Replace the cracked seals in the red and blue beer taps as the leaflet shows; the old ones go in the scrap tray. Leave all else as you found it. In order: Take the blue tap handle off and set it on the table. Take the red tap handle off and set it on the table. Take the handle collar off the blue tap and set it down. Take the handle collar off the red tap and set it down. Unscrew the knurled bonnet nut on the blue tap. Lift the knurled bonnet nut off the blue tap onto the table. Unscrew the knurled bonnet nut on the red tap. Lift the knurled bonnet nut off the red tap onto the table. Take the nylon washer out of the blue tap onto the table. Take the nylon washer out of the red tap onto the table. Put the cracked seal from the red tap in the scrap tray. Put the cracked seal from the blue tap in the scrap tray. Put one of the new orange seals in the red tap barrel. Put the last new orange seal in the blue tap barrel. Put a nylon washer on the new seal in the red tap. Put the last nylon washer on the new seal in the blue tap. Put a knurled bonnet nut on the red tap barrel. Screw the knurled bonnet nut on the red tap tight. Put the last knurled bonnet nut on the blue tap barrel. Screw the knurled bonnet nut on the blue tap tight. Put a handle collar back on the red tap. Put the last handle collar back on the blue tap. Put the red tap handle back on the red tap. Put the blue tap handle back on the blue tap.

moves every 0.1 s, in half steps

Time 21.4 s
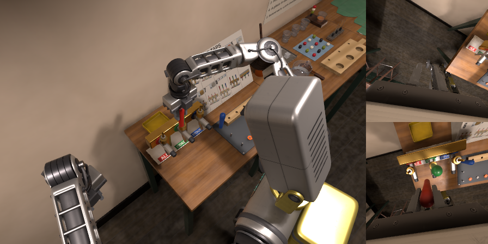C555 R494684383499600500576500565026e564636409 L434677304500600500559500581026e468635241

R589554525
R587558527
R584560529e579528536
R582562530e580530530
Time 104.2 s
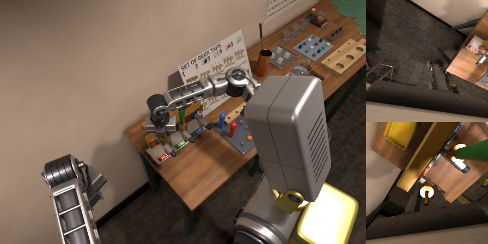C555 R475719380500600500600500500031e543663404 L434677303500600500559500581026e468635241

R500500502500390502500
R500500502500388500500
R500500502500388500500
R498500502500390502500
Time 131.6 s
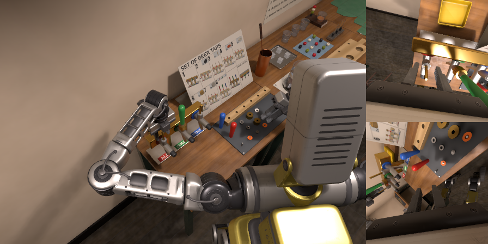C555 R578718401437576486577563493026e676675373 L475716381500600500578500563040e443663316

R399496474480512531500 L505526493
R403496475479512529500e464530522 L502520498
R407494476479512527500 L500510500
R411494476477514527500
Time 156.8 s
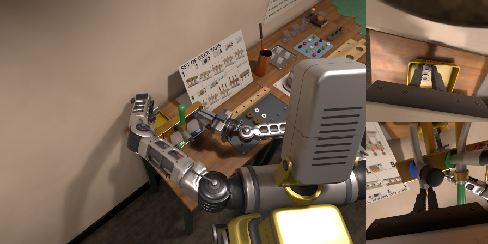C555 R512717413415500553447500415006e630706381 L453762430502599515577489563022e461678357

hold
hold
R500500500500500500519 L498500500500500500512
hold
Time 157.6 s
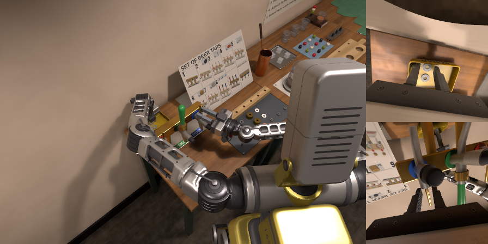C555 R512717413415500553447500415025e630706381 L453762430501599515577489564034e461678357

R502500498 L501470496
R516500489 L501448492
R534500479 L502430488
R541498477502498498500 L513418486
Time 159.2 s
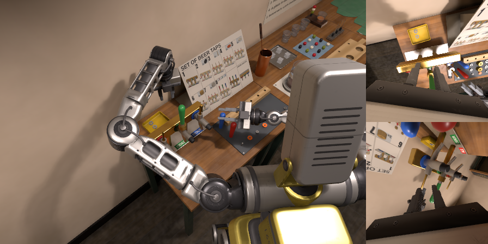C555 R533713407403514519493558419025e655690382 L481690412500600505597499523034e455648343

R535504498526482480500 L542416479491530503500
R539506499526482480500 L533432483494524501500e521466510
R540506501524482478500 L522452490494516499500e517472507
R544508502524482478500 L509476495496508499500
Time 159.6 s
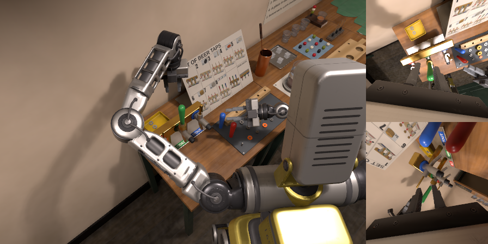C555 R542714406404527510513571431025e662689380 L487677409500600500600500507034e459641345

R546508502524482478500
R551512501522482475500 L500502500
R552508503522482475500
R556510504522482475500
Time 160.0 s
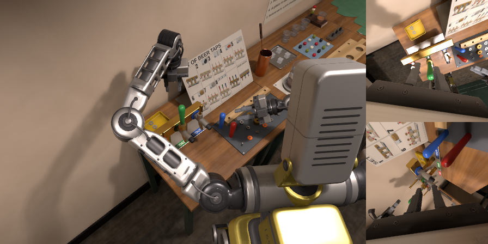C555 R551716407409541504532577445025e668686377 L487677409500600500600500507034e459641345

R560510504523482473500
R566510505521482473500
R570510506519484473500
R572508506519484471500
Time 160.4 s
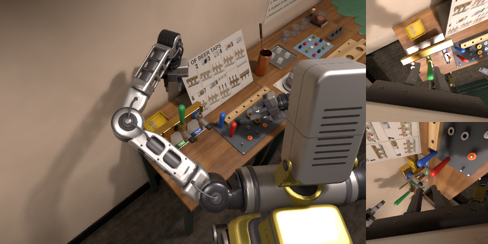C555 R568719408420560500556575465025e674681373 L487677409500600500600500507034e459641345

R576508507517484471500
R580506508517484471500
R584504506516484468500
R588502505514484468500
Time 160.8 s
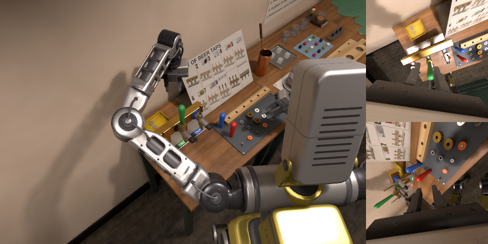C555 R585720409436577500575563482025e680675369 L487677409500600500600500507034e459641345

R592500506514484468500
R597496504512486466500
R601492501510486465500e523470472
R606490498508488465500
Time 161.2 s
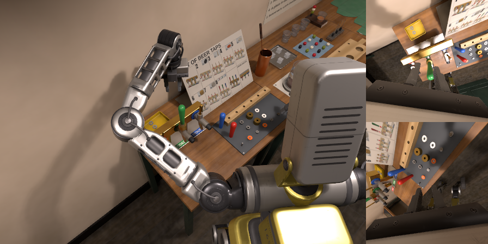C555 R607718409456590501590544496025e685670363 L487677409500600500600500507034e459641345

R610486497508488463500
R613482493504490462500
R613478489502490464500
R613474483500492464500
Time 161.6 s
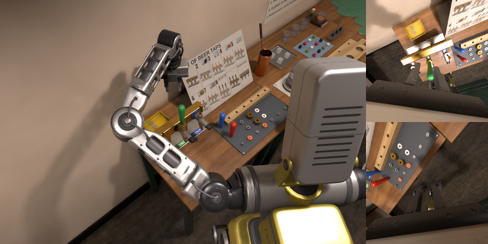C555 R631714407482598502598518504025e691666356 L487677409500600500600500507034e459640345

R609472480500494465500
R586476482499496473500
R559484486497498481500
R530492493498500489500
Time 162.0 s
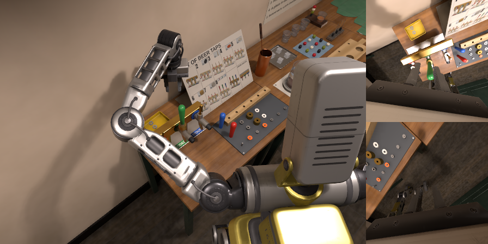C555 R647710404498600501600502506025e694665349 L487677409500600500600500507034e459640345

R509496497499500496500
hold
hold
B500500501
B500500507
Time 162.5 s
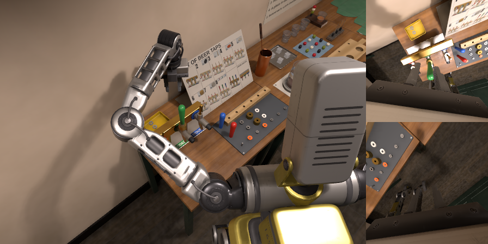C555 R648709403500600500600500507025e694665349 L487677409500600500600500507034e459640345

B500500517
B500500530
R498500502 L496500499 B500500542
R496500501 L496500497 B500500552
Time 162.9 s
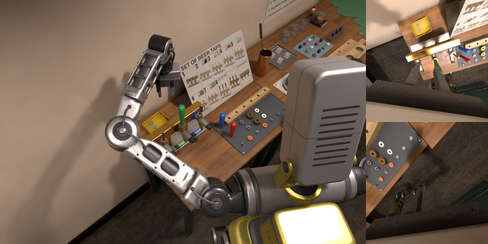C555 R639710409500600500599500515025e690664359 L478677401500600500599500515034e456640335

B500500561
B500500568
B500500574
B500500577
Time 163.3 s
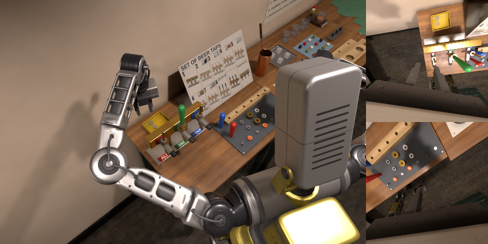C555 R616710420500600500594500534025e675664381 L460677380500600500594500535034e451641311

B500500577
B500500576
R500500500 B500500573
B500500568
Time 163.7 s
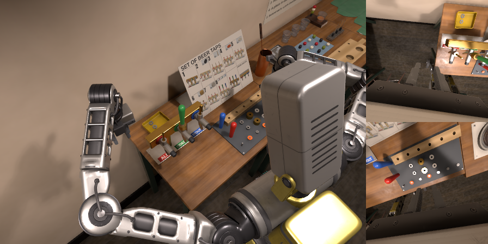C555 R590710426500600500585500552025e654664402 L446677356500600500585500553034e451641283

B500500560
B500500551
B500500541
R502500500 B500500529
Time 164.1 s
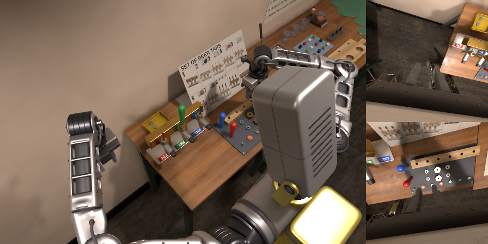C555 R567710427500600500574500567025e637664414 L437677331500600500574500568034e456641264

L500500502 B500500517
R504500501 L501500504
hold
hold
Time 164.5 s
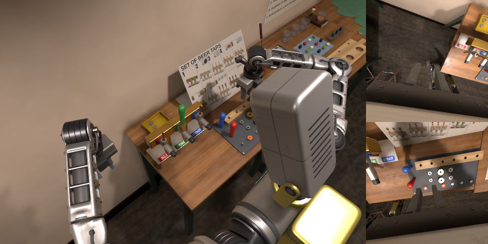C555 R563710427500600500572500569025e634665415 L437677327500600500572500570034e457640261

hold
hold
R506512491500500500514
R512526480500502500500
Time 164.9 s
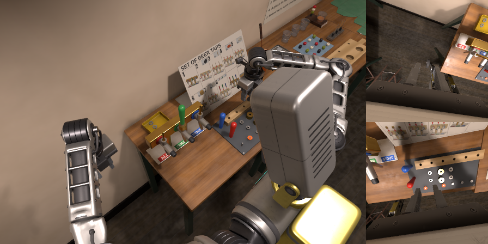C555 R564710426500600500572500569030e634665415 L437677328500600500572500570034e457640261

R518550467
R524570455500502500500
R527582452500504500500
R525586451
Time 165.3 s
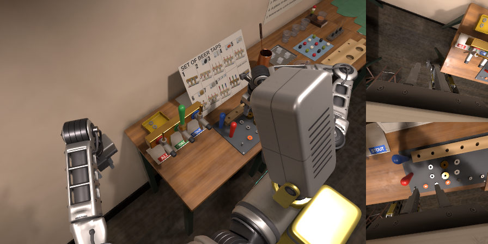C555 R569726416500600500574499567039e640669413 L437677328500600500572500570034e457640261

R521590451500504500500
R520592453498504500500
R517592458498504502500
R514588464500504502500
